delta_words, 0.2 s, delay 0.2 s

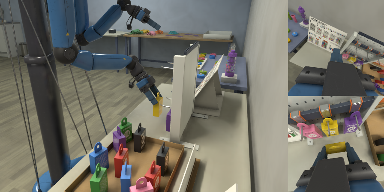R 64 427 996, 57 78 -26, -39 -2 -92, 60. L 76 103 1244, 83 54 -14, -12 -7 -99, 0. Base. Camera 1301, 0 38 93, 100 0 0

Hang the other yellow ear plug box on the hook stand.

R right 26 down 6 away 2 tipaway 1 close 6 L right 0 open 1 B500500500
